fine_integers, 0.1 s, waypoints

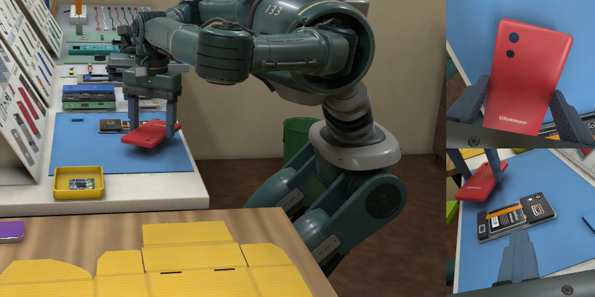R 417 -83 54, 14 88 -46, 99 -16 0, 0. L 381 129 39, -1 0 -100, 85 -53 -1, 71. Base. Camera 507 1454 487, -19 -92 -34, -98 19 5
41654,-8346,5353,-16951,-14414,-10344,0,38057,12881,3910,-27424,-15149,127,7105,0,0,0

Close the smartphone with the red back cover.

41614,-8329,5448,-16847,-14537,-10286,0,39926,6125,3662,-30558,-7306,112,6105,-14,-13,-1
